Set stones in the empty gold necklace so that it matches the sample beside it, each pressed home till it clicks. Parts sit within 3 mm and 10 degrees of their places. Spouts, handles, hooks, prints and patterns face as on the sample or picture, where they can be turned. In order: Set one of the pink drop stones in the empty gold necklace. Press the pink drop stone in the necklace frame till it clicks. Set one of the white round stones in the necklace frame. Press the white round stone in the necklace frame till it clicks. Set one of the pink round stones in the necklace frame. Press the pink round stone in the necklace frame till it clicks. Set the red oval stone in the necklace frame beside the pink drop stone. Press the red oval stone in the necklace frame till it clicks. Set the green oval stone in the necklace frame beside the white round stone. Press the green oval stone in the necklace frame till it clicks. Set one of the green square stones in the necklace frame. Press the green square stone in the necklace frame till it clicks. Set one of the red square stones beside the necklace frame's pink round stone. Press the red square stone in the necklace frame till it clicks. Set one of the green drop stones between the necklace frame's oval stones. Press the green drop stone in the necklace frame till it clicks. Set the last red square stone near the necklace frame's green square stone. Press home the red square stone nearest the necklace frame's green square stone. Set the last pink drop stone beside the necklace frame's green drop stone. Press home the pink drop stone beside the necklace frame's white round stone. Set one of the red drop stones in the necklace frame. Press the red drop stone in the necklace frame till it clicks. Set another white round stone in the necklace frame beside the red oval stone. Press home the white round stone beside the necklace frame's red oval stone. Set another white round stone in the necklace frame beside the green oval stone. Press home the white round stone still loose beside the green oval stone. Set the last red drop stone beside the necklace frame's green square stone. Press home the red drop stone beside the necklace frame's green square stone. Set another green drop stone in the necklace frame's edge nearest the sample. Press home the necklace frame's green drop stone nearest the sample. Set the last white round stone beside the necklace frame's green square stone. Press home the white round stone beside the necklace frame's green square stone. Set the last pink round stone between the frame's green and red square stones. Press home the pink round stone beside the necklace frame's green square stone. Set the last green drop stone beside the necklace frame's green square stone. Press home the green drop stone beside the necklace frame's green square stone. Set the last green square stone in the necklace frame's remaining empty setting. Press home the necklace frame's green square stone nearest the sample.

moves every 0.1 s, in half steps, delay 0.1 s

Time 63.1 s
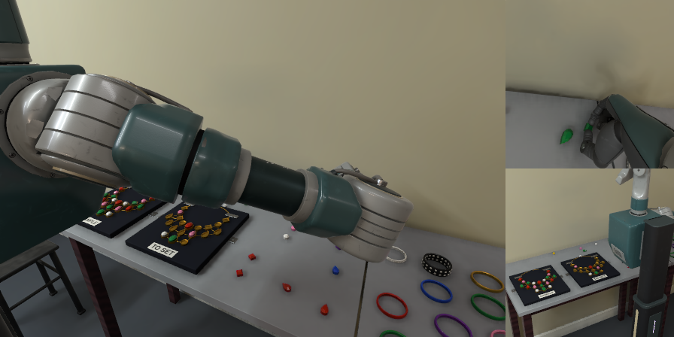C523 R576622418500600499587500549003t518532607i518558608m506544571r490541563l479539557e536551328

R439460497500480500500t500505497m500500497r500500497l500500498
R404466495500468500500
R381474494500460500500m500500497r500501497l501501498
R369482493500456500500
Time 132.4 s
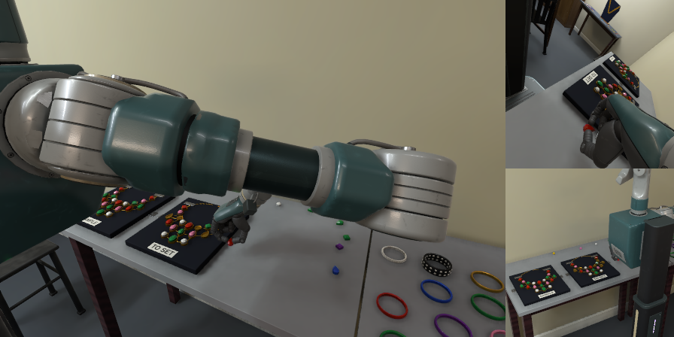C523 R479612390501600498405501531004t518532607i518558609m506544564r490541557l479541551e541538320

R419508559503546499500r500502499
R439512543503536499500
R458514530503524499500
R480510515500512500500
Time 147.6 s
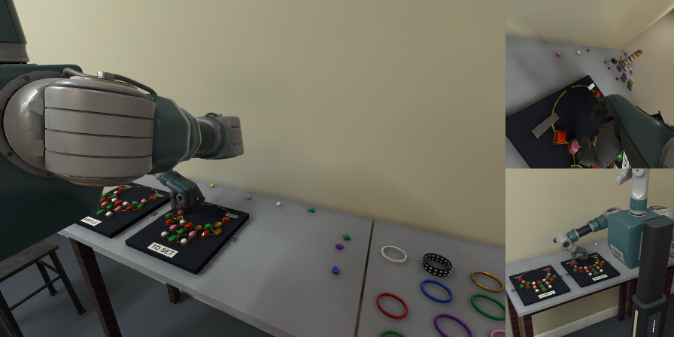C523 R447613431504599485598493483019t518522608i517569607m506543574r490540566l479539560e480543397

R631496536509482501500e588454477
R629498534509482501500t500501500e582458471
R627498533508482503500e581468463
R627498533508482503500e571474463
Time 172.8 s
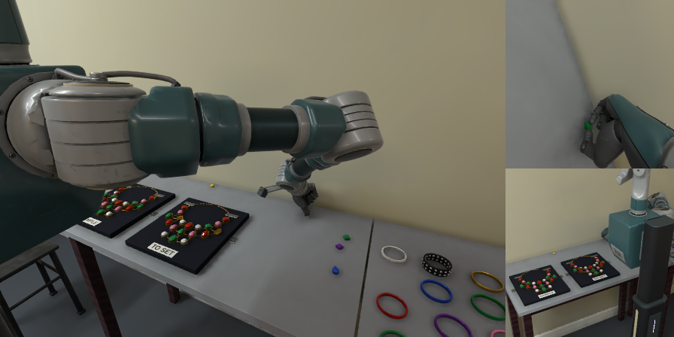C523 R544623440542591495512500599004t518533606i518559608m506544571r490540563l479539557e535527354

R498498499m500500497r500500497l501501498
R498486499m500500497r500500497l500500498
R495470497500502500500
R478460490500512500500m500500497r500501497l500500498
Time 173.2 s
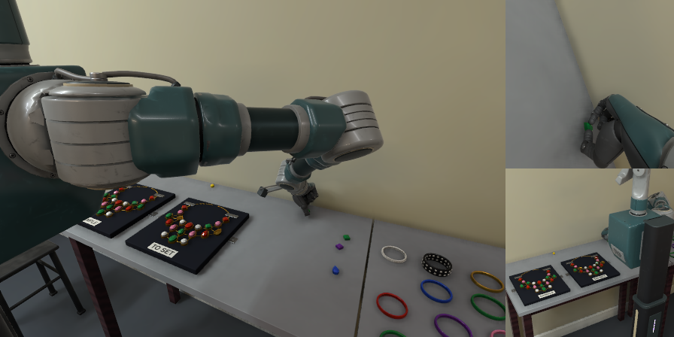C523 R544622440542591495512501599004t518533607i518559608m506544567r490540560l479540554e536527354

R456460482500528500500e498480506
R430468472500544500500e491490520
R414474463498556499500m500501498r499501499l500501499e481500538
R406482458498564499500e472510551
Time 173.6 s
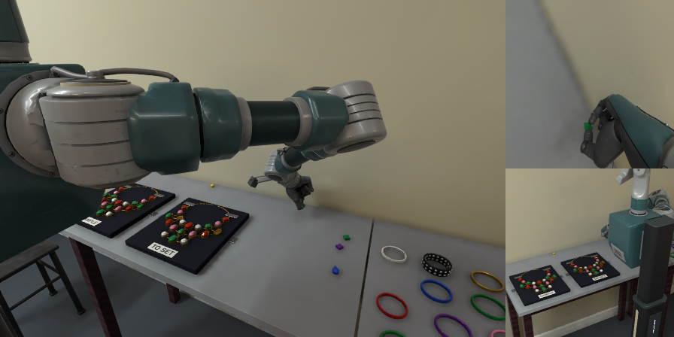C523 R536615436540591488529500596004t518533607i518559608m507544564r490541557l479540552e536523354

R406484458498566499500
R404490456500566500500t500506497r500502499l500501499
R404494456499564502500
R404498456497564501500e455530556
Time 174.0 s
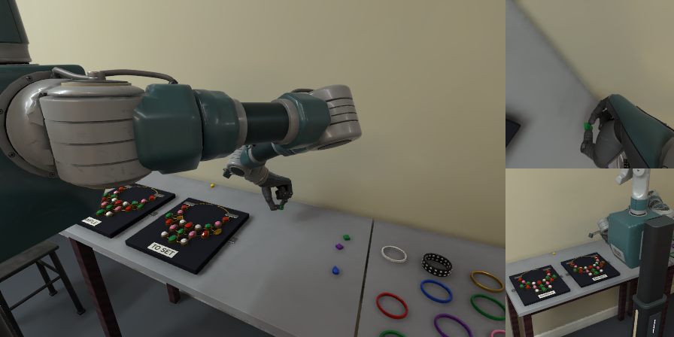C523 R518612427531591472567500574004t518533607i518559608m507545563r490542556l478541551e530526364

R404500456497564501500
R404500456498566499500e451528551
R404500456497566501500e446512555
R404500456497566501500e445490557
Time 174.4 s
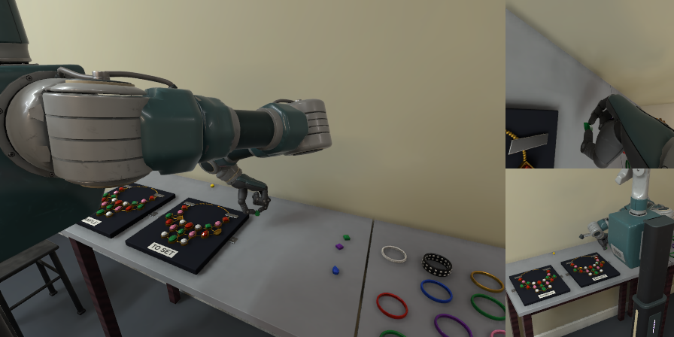C523 R498611418516591461592500538004t518533607i518559608m507545563r490543556l478542551e521532374

R406500458499564502500e449482550
R413504460500558500500e451486544
R424508465498552499500e456490536
R443512473497540501500e471500521
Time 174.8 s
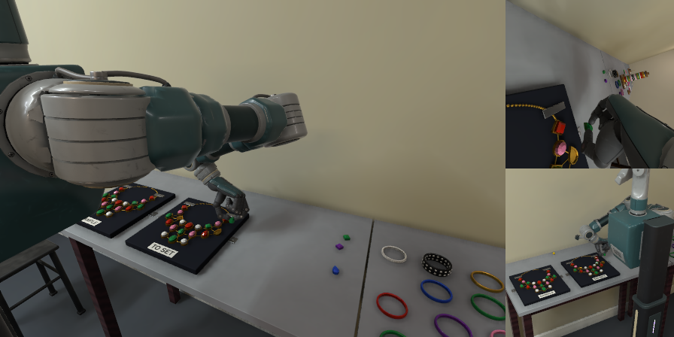C523 R480611410499591458600500496004t518533607i518559608m507545563r490543556l478542551e511530384

R461512483499526502500
R480510491499514502500
Ri502492495
hold
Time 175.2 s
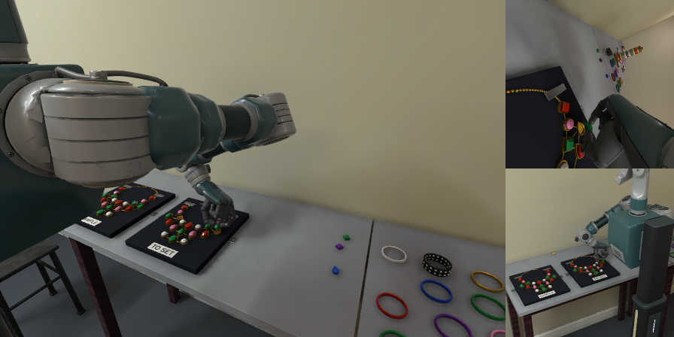C523 R471613406490591459597499476004t518533607i518559608m507545563r490543556l478542551e507531387

hold
hold
R497506501503500499500
R496512499
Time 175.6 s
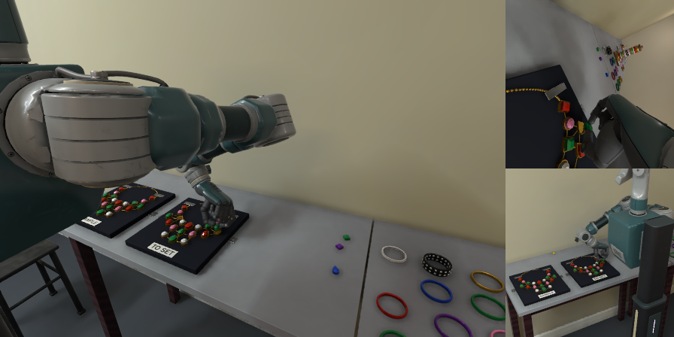C523 R471614406490590458597499476004t518533607i519559608m507545563r490543556l478542551e507531387

R497514498501502498500
R498512499
hold
hold
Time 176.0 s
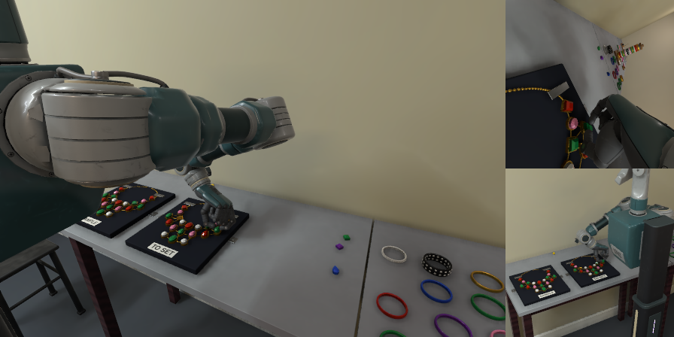C523 R471616406490591459597499475004t518533607i519559608m507545563r490543556l478542551e506532387

hold
R496500499t500504498i500494497
Rt500501499i500498499
R498502499t500499500i500501500
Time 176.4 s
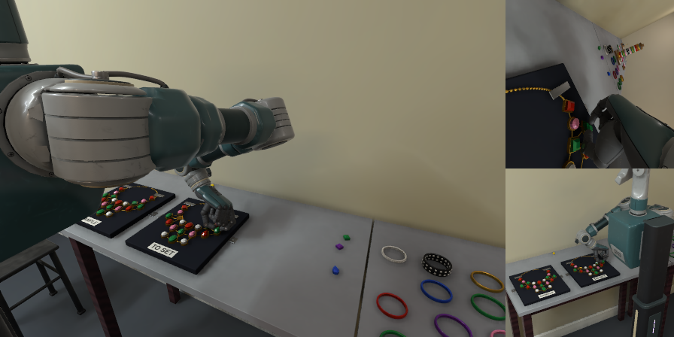C523 R471617406490591459597499475004t518533607i518559608m507545563r490543556l478542551e506533387

Rt500498500i501501500
Rt500497500i500502500
R496498499t500494500i499507500m500499504r500499502l500499501
R496492499501500498500i499508499m500498507r500498506l501498505
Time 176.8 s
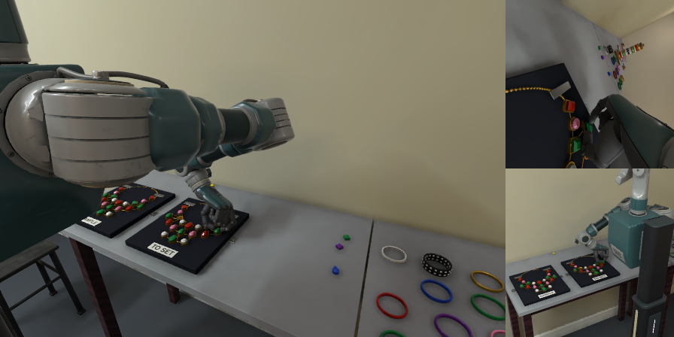C523 R471617406490591459597499475008t517530607i519561608m507545563r490543556l478542551e506533387

R498484499505498496500i499506500m500498507r500499504l500498504
R505482496508498491500m500500506r500497504l501498504
R514486493512498489500m500501505r500498504l501499504
R520494492512498489500
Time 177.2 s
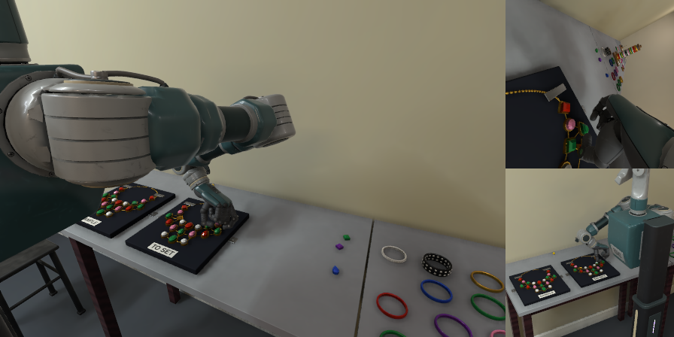C523 R472614406494593463597496476014t518526607i518568608m507543571r490540561l478539556e506531387

R524500492511498491500l500500503
R516506494507500493500r500500502
R506510499
R496514499r500501501
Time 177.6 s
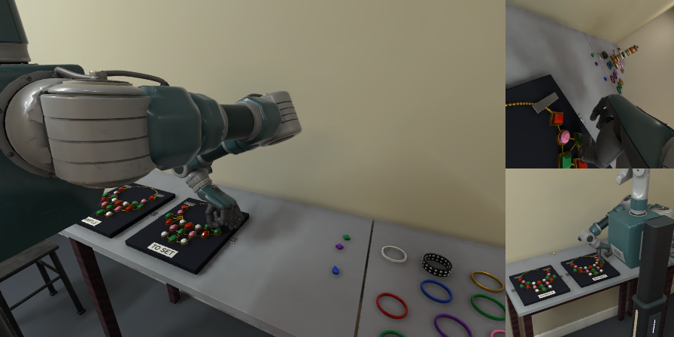C523 R476615405500595469597493476015t518526607i518568608m506544574r490539565l478539559e509530386

R496516499r500501501
R497518498t500499501
R499520497
Rt501497503
